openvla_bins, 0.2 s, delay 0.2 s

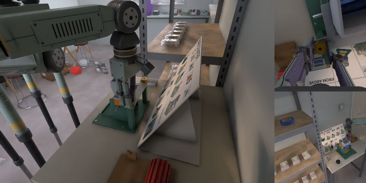R -26 24 510, 4 83 55, 57 -47 67, 25. Base. Camera 435, -5 -84 -54

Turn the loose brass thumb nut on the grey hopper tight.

128 128 128 132 203 177 34 128 128 128
